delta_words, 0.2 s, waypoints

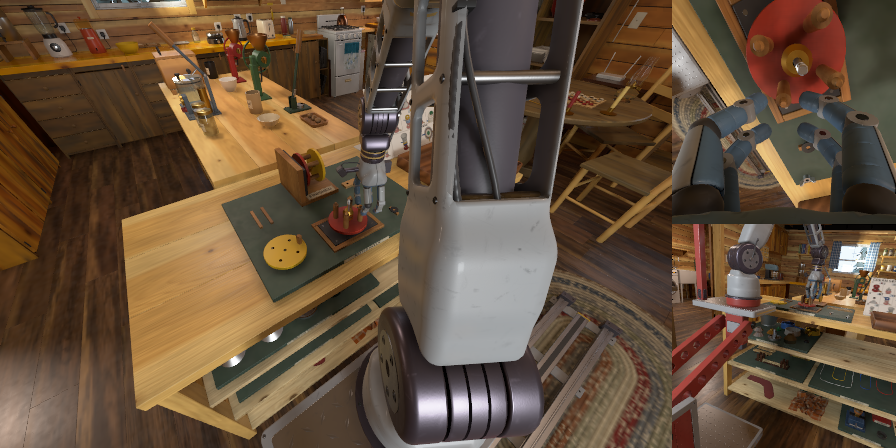R 90 454 543, 0 100 -1, -24 1 97, 30, tips 18 -23 147, 18 23 147, -18 22 147, -18 -22 147. Base. Head -34 44. Camera 1385, 0 70 71, 100 0 0

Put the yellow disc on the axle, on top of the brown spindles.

R left 5 up 37 near 2 open 19t500490500i500511500m500511500r500488500 B500500500 E501500
